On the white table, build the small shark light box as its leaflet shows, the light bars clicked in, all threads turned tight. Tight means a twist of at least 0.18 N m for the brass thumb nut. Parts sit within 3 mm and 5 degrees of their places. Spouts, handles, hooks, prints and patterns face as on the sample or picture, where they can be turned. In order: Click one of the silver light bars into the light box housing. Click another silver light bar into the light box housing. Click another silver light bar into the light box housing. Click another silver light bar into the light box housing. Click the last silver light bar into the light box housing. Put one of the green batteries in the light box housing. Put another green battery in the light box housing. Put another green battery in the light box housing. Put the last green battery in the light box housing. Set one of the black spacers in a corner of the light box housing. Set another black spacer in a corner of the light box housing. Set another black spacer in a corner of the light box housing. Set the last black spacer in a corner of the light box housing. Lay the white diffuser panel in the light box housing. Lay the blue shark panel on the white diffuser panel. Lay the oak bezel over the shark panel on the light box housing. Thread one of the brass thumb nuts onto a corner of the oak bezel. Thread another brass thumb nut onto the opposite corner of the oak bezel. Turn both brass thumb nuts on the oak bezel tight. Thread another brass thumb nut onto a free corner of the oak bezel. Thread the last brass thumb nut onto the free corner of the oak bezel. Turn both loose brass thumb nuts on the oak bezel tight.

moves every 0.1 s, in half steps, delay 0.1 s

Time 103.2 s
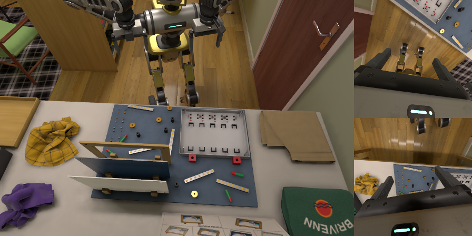C559 R452658432500600500597500524110e394620472 L529653431500600500403500475110e571612489

hold
R500494500 L500494500
R500480500e500482500 L500480500e500482500
R500464500e500464500 L500464500e500464500
R500454500e500454500 L500454500e500454500
R500452500e503454501 L500452500e498456501
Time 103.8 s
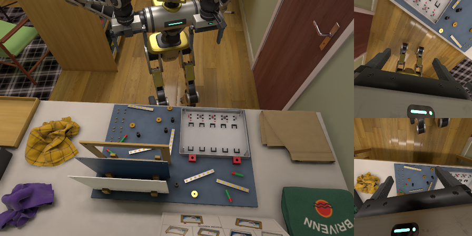C559 R452651432500600500597500524110e395614472 L529647431500600500403500475110e570606489

R500454500e503456501 L500454500e498458501
R500466500e497462499 L500466500e502460499
R500482500e496474498 L500482500e504472500
hold
R500502500
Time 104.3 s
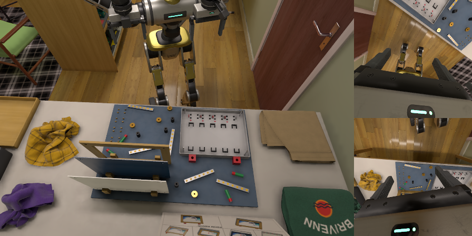C559 R452643432500600500597500524110e394606472 L529639431500600500403500475110e571598489

hold
hold
hold
B501500496
B504500486
B507500474
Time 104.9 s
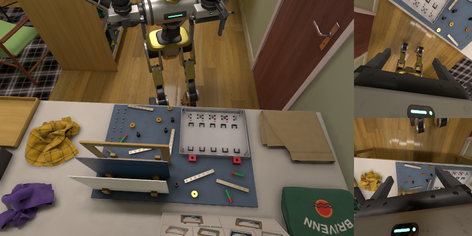C559 R451644432500600500597500524110e394606472 L529639431500600500403500476110e571598488

B510500462
R497500499 L497500499 B513499452
L497500499 B515499443
B517499436
B519499430
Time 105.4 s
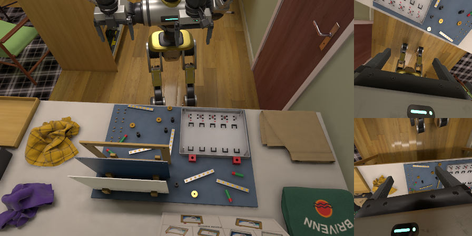C559 R437644433500600500600500507110e388606482 L513639419500600500400500493110e565598471

L500500500 B520499425
B521498422
B521498421
B521499422
B520499425
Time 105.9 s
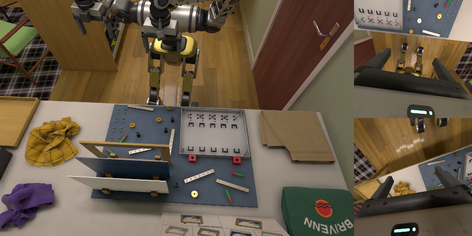C559 R414644442500600500598500478110e381606501 L483639406500600500402500521110e548598442

B518499430
B517499436
B515499444
B512499453
B509499464
